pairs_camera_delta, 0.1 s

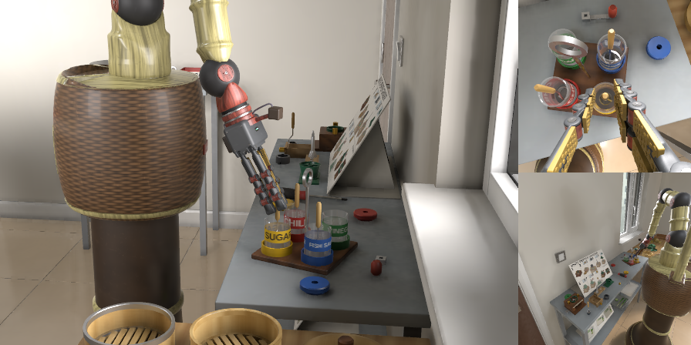R 36 56 1480, 42 90 11, -33 26 -91, 28. Camera 603, 1 -96 -29

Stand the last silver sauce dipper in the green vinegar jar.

position x=+0 y=-11 z=-3 rotation rx=+0.0 ry=+0.0 rz=-0.1
